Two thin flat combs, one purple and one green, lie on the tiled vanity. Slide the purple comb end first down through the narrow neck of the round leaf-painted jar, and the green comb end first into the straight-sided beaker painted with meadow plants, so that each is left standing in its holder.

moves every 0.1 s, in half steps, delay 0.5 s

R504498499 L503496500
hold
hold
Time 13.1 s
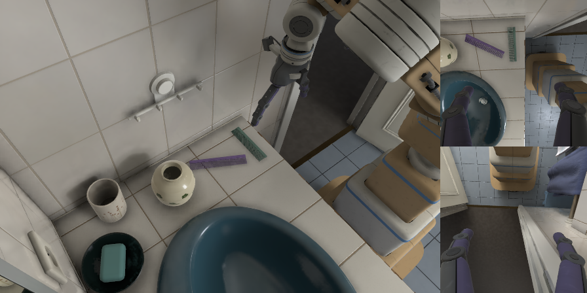C556 R614653449500600500419500441126t500426646i500574647e666573462 L546650378500600500580500559126t500575646i500426647e556558328

L504498499
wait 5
L503498500500496500500t500499500i500501500
L500506500500478500500t500488500i500512500
L497514500500456500500i500512500
L494520500500436500500t500489500i500511500
L493524499500422500500t500493500i500511500
L490524499500412503500t500494500i500511500
L490524499500408503500t500495500i500511500
L492524500500404500500t500494500i500511500
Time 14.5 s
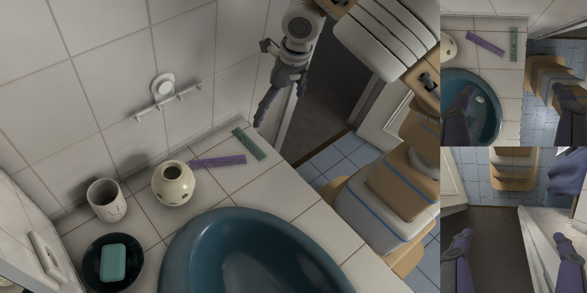C556 R614653449500600500419500441126t500426646i500574647e666573462 L546652378501600500570500572113t500565646i500436647e555559328

L490524501500404500500t500493500i500511496
L490524501500404500500t500492500i500511492
L490524499501406501500t500492500i500513485
L490522499500404503500t500492497i500511487
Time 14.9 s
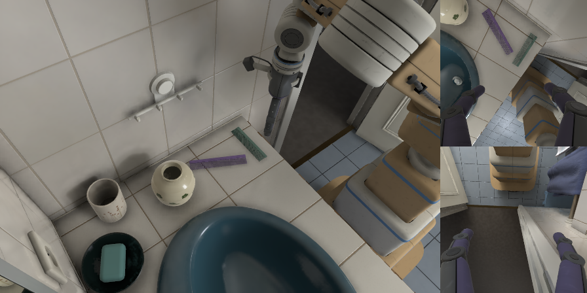C556 R614653449500600500419500441126t500426646i500574647e666573462 L543657378500600500516500599092t500557646i500448647e552562330

L490522499499404501500t500492494i500510492
L490522501500406500500t500492491i500503497
L489524500500404500500t500490488i500505499
L490524499501406501500t500490489
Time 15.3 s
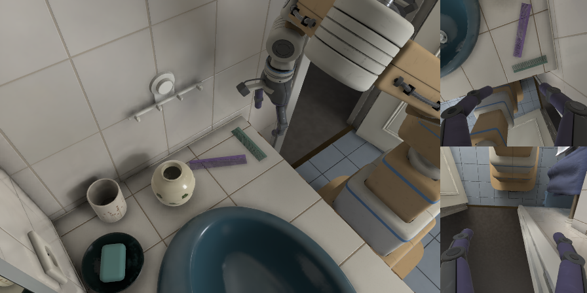C556 R614653449500600500419500441126t500426646i500574647e666573462 L540663379501600500449500586068t500548646i500463639e548567331

L490526499501406501500t500491493e484530504
L492526500500406500500t500494497e485530507
L490526499500404500500t500502504i500504499
L490528501501406501500t500498502i500514495
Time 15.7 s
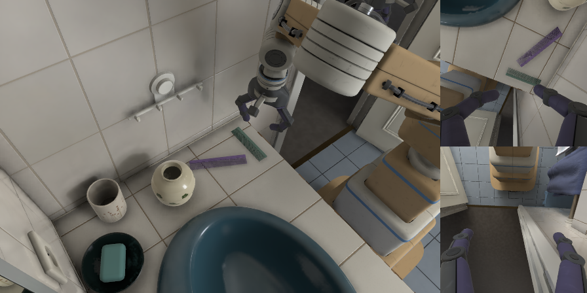C556 R614653449500600500419500441126t500426646i500574647e666573462 L538668379500600500408501540050t500538639i500471631e546569332

L489532500501404501500t500497499i500500501
L490534499500406500500t500496497i500496501
L490536499500406500500i500493502
L490544499500406500500
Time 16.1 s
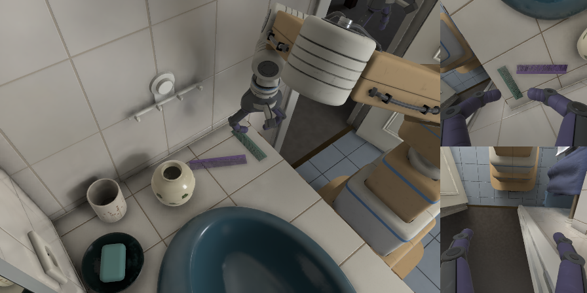C556 R614653449500600500419500441126t500426646i500574647e666573462 L535675379500600500407500465036t500528631i500475630e543576333

L490554501501408501500
L493564501501420501500
L494570500500436500500e489530537
L497560500501462501500e495514545
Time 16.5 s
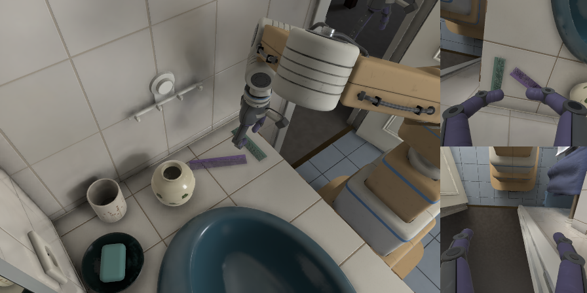C556 R614653449500600500419500441126t500426646i500574647e666573462 L532683379500600500451500413033t500525630i500476630e541581335

L501544499501482501500e497508540
L503520497501494501500e499508518
Le499506507
L501498499
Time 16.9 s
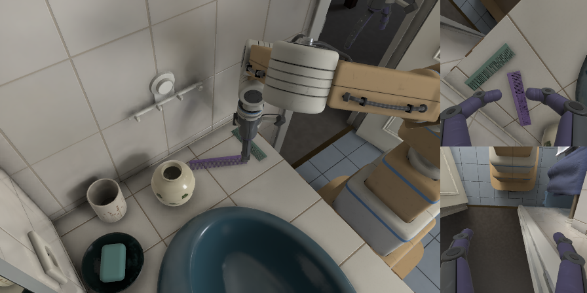C556 R614653449500600500419500441126t500426646i500574647e666573462 L530695379500600500503500400033t500525630i500475630e539587338

L503496500
hold
hold
L504494499
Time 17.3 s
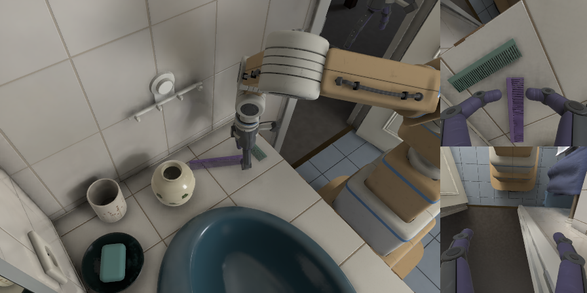C556 R614653449500600500419500441126t500426646i500574647e666573462 L529704379500600500516500401033t500525630i500475630e538589345

L506492500
hold
hold
hold
L503502497
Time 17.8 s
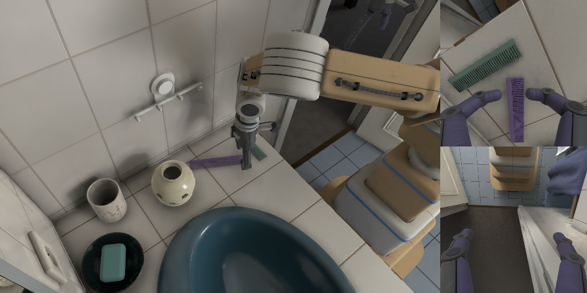C556 R614653449500600500419500441126t500426646i500574647e666573462 L529703379500600500516500401033t500525630i500475630e538589345

L500512494500498500500
L500518494
L501520496
L501516499
L504510499t500498500i500501500
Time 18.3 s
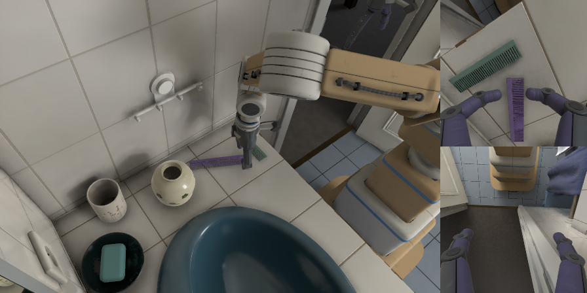C556 R614653449500600500419500441126t500426646i500574647e666573462 L529703379500600500516500401033t500525630i500475630e538589345

L504502499t500493500i500505500
Lt500494500
L503498500i500505500
Lt500503500i500501500
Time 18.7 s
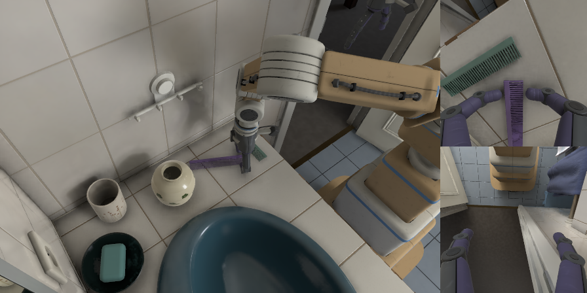C556 R614653449500600500419500441126t500426646i500574647e666573462 L529708378500600500517500401033t500525630i500475630e537592346

Lt500500499i500504498
Li500504498
Lt500497499i500505499
hold
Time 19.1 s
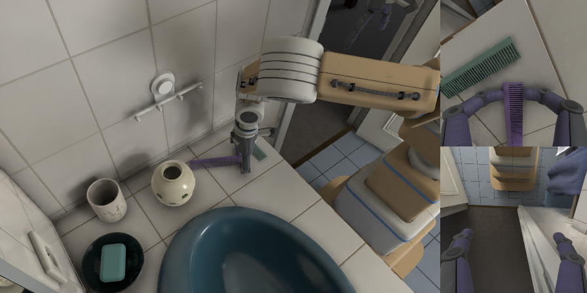C556 R614653449500600500419500441126t500426646i500574647e666573462 L529708378500600500517500401026t500521630i500479630e537593346

hold
L503496500t500497499
L503494500
L504490499e501494510
L503486497t500496499i500505498e503486511
L503478500e504482510
L503462500t500495498i500507497
L501442501503498503500
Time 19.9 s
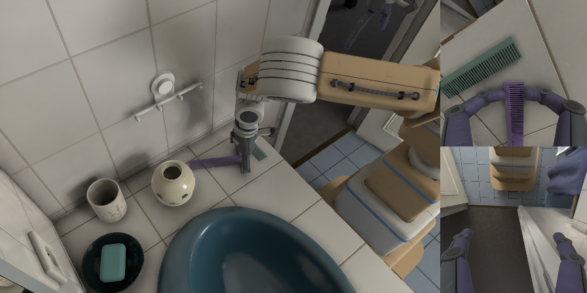C556 R614653449500600500419500441126t500426646i500574647e666573462 L529708378500600500517500401024t500521629i500480630e537593346

L497420503507492504500t500494497i500509496
L494402503513486507500
L486388500523476511500t500493497i500511495
L477384497531466514500
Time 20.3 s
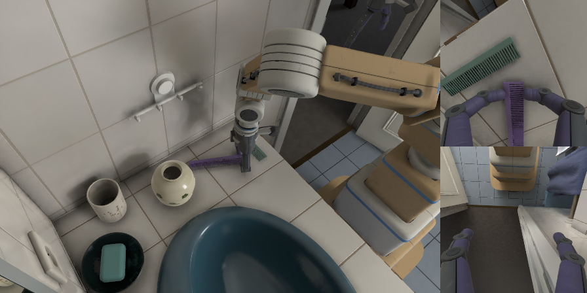C556 R614653449500600500419500441126t500426646i500574647e666573462 L529705378500600500517500401024t500521630i500480630e538588346

L473402493535460512500
L476428490533462507500e533522404
L474438492533464504500e538504425
L470440488537462500500e548482435
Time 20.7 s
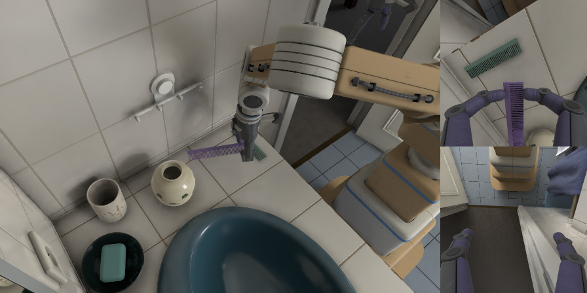C556 R614653449500600500419500441126t500426646i500574647e666573462 L528688379496600508524509403024t500521630i500480630e542579331

L462440482542458497500e555476436
L457442475548454494500
L447442468556450488500
L437438464565444480500
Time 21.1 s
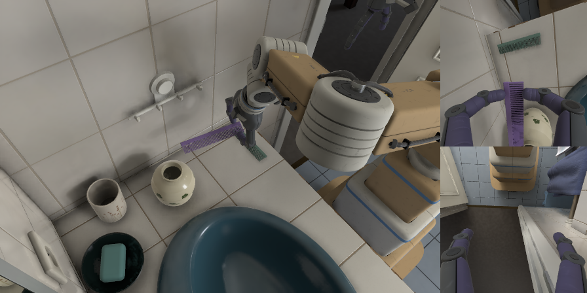C556 R614653449500600500419500441126t500426646i500574647e666573463 L521669378484594530547534418024t500521630i500480630e550582308

L433442460569446473500
L429446458575450467500
L429452458573456463500
L432460461573464460500
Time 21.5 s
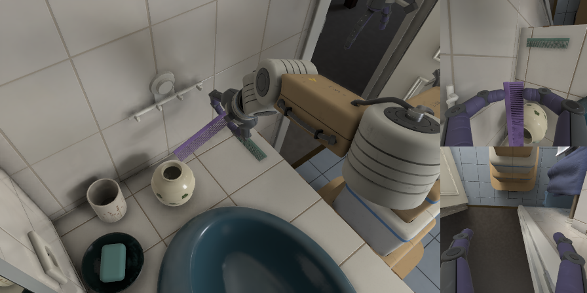C556 R614653449500600500419500441126t500426646i500574647e666573463 L512657375474582552570553452024t500521630i500480630e562578295

L440470467565474463500
L450480474553480468500e480570500
L464490479539486474500e487572499
L479500485527492484500e494570497
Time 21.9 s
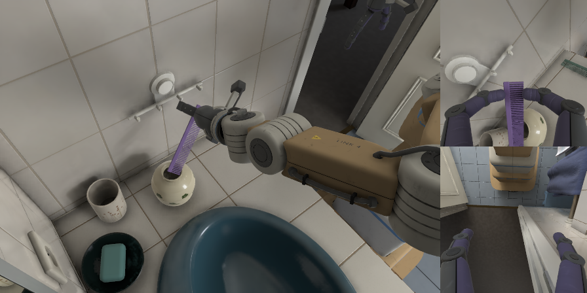C556 R614653449500600500419500441126t500426646i500574647e666573463 L497645367464555576589545510024t500521630i500480630e569585287

L490500493515496493500e494542503
Le494518500
L504496501
hold
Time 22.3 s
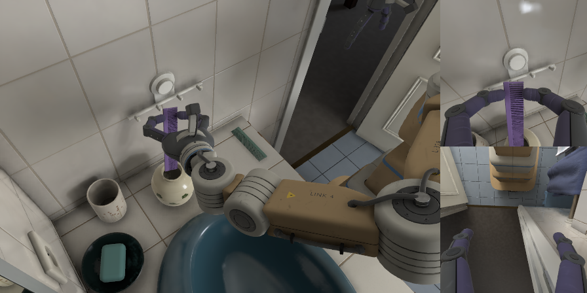C556 R614653449500600500419500441126t500426646i500574647e666573463 L484639361461529587592509539024t500521630i500480630e567600285

L504498499
L506508497499500501500
L508522497e500520503
L510534496500500503500e501532501
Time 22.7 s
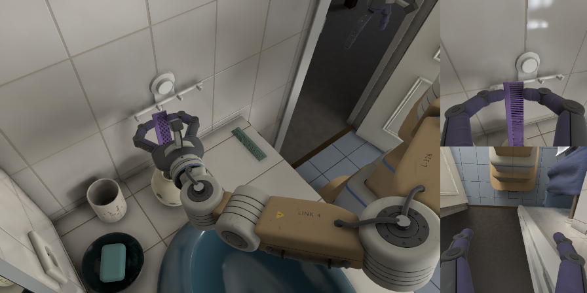C556 R614653449500600500419500441126t500426646i500574647e666573463 L481639360460523589591500541024t500521630i500480630e567605285

L508544491e499540504
L508556489501500501500e494544509
L508566486503500503500e494552511
L508568486503500503500e499558513
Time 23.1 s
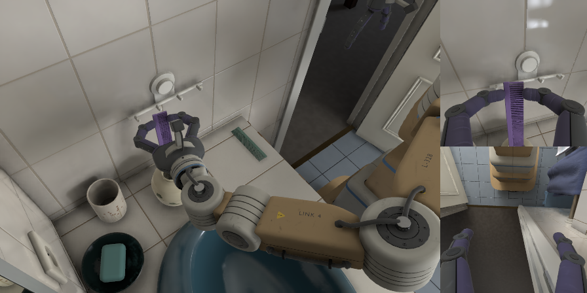C556 R614653449500600500419500441126t500426646i500574647e666573463 L482641359460523589591500541024t500521630i500480630e567606285

L510566487504500501500e502562516
L510556490e502552516
L508546491e499542516
L507534493500500500500e500534514
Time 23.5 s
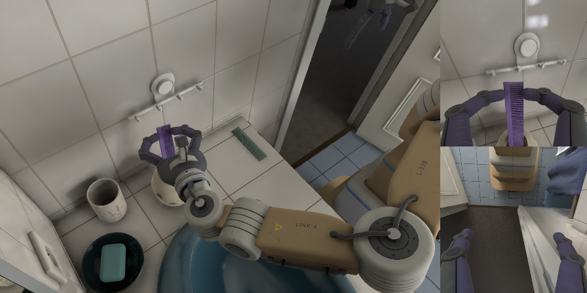C556 R614653449500600500419500441126t500426646i500574647e666573463 L483651358460522589591501541024t500521630i500480630e567613285

L506522494e499526513
L504510496
L504500499500500500500
hold
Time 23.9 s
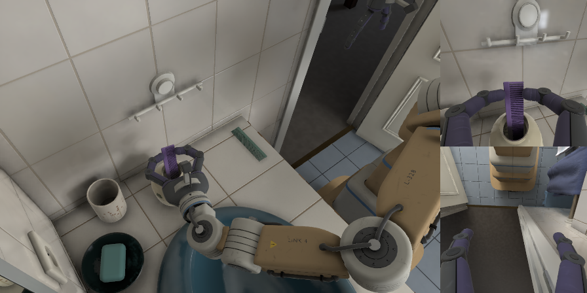C556 R614653449500600500419500441126t500426646i500574647e666573463 L484667355459518590591501541024t500521630i500480630e569628288

hold
L504494499t500494497i500508497
L506494497t500498499i500503499
L504496496t500501500i500499500
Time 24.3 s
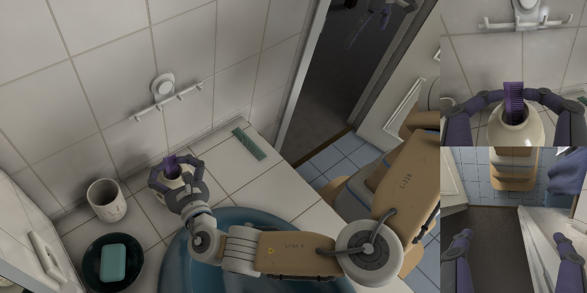C556 R614653449500600500419500441126t500426646i500574647e666573463 L484671354459518590591501541024t500521630i500480630e569631289

L506494494t500504500i500497500e500508503
L513484484497500503500t500505500i500495500e511504494
L525476472493502507500e521490481
L546472461476508521500e535460462
L565472466456514536500e543434450
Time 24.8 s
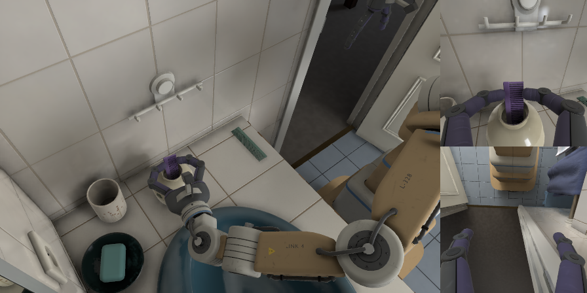C556 R614653449500600500419500441126t500426646i500574647e666573463 L485671354459518590591501541024t500521630i500480631e569631289

L575478487440524550500
L575490509430532557500
L571504528426542559500
L568510539425550556500
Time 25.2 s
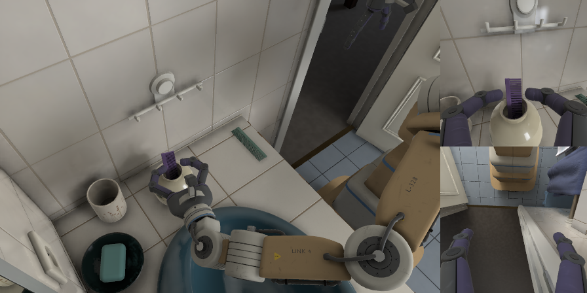C556 R614653449500600500419500441126t500426646i500574647e666573463 L487669351459519589591504541032t500525630i500476631e572630287

L567514546427556551500
L564516549428562547500
L561520549431568542500
L560522550435572537500
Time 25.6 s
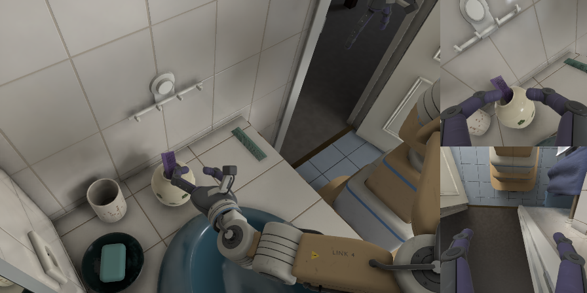C556 R615653449500600500419500441126t500426646i500574647e666573463 L501666347462542583587547516034t500526630i500475631e581614278

L560526553438576532500
L560528556439582525500
L558532558442584519500
L558540558445588513500
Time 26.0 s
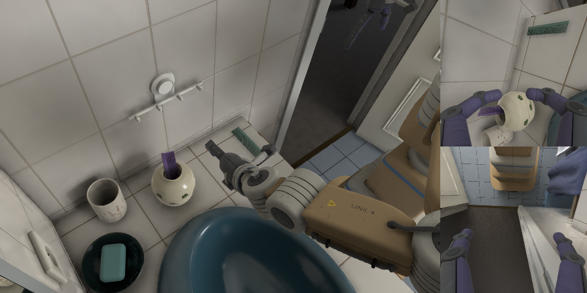C556 R614653449500600500419500441126t500426646i500574647e666573462 L516671357472573563551567446034t500526630i500475631e574596281

L556550558448590505500
L554558556450586499500e421568655
L548566548462572496500e449544640
L534568536473556496500e471524612
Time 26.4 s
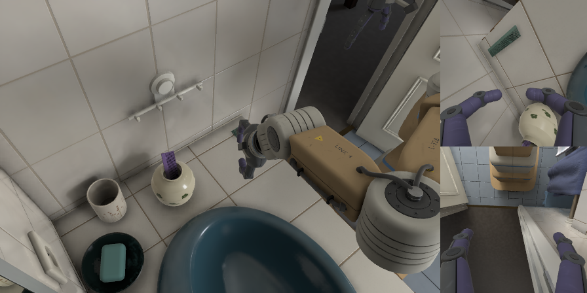C556 R614653449500600500419500441126t500426646i500574647e666573462 L528678368483591538493538408034t500526630i500475631e555598295

L523562517484532496500e486514571
L510546504493512499500e495508537
L504524501e497502514
L503506500500500500500
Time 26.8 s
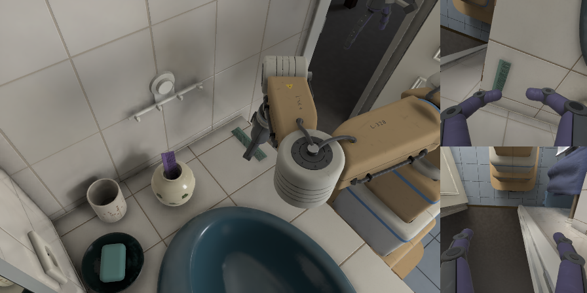C556 R614653449500600500419500441126t500426646i500574647e666573463 L539689378495599513441508420034t500526630i500475631e542610318

hold
hold
L503498500
L503506497
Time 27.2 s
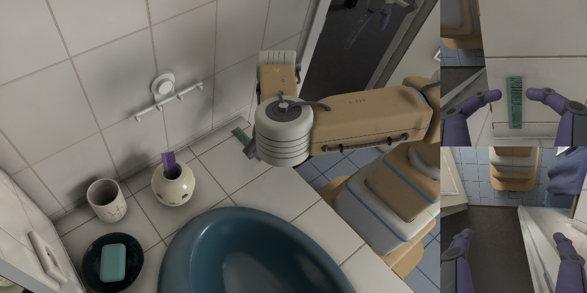C556 R614653449500600500419500441126t500426646i500574647e666573462 L543703382500600500421500439034t500526630i500475631e537614334

L503514497
L503516497
L504516499
L503512497
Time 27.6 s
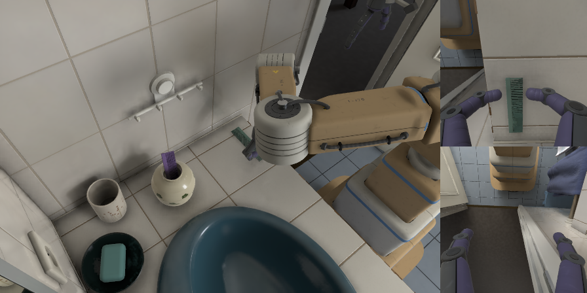C556 R614653449500600500419500441126t500426646i500574647e666573462 L543703382500600500421500439034t500526630i500475631e537614335

L503506500t500493500i500505500
L503502500
Li500505500
Lt500502500i500501500
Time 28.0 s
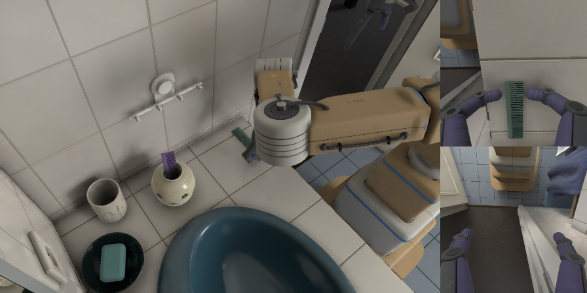C556 R614653449500600500419500441126t500426646i500574647e666573462 L544707382500600500421500439034t500526630i500475631e538615335

Lt500500499i500504498
Lt500499498i500505497
Lt500497499i500506498
L503498500
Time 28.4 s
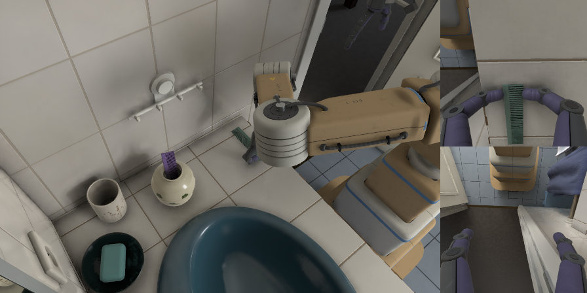C556 R614653449500600500419500441126t500426646i500574647e666573462 L543708382500600500421500439026t500521630i500479631e538616335

Lt500497499
Lt500496498i500506498
Lt500495498i500507498
hold
Lt500494498i500509497
hold
Lt500493497i500510496
L503496500
L503494500
L501492499
L501486499
L501478499500502500500
L500462497501504501500
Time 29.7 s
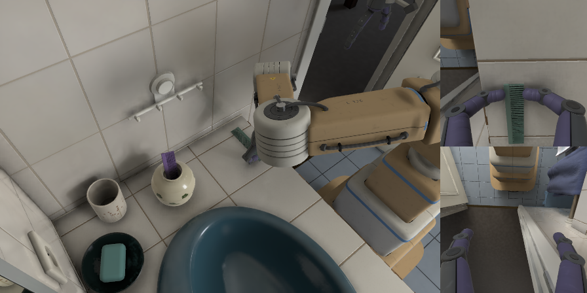C556 R614653449500600500419500441126t500426646i500574647e666573462 L543708382500600500421500439024t500521630i500480630e538616335

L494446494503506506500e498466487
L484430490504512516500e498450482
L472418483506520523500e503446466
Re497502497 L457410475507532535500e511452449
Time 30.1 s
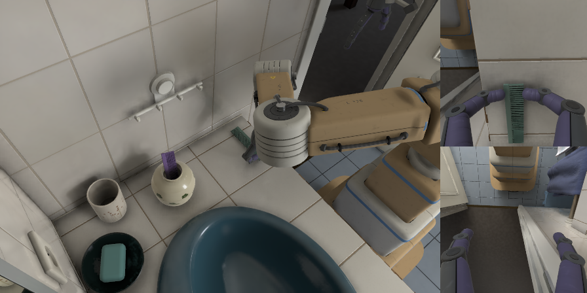C556 R614653449500600500419500441126t500426646i500574647e666573462 L543707382500600500421500439024t500521630i500480630e538615334

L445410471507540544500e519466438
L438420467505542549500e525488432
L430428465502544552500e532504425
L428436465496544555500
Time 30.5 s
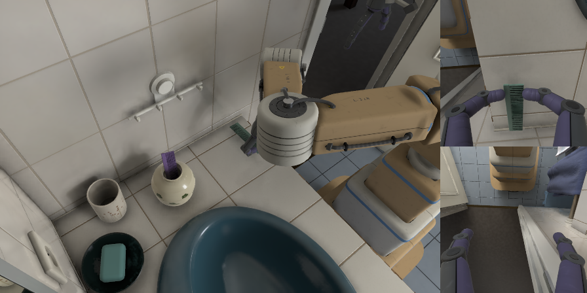C556 R614653449500600500419500441126t500426646i500574647e666573462 L539693380490599504416494446024t500521630i500480631e538606329

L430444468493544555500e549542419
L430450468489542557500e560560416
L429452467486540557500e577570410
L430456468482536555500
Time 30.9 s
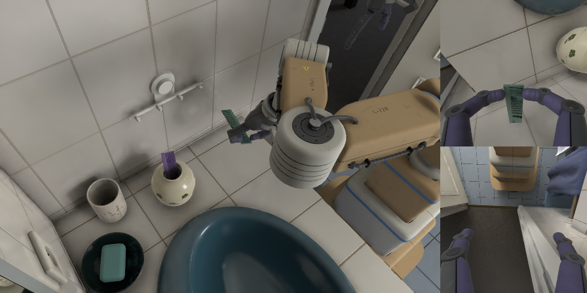C556 R614653449500600500419500441126t500426646i500574647e666573462 L527677374464592515410470469024t500521630i500480631e541602318

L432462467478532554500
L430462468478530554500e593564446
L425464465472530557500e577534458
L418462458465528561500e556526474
